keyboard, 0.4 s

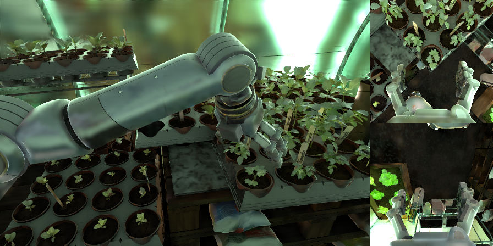R 114 269 -226, 0 100 0, -14 0 99, 104. L 128 264 397, 33 86 39, 78 -1 -63, 104. Camera 1268, -2 45 89, 100 4 0

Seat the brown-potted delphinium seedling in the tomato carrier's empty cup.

L> a5 r16 s7 i1 l1
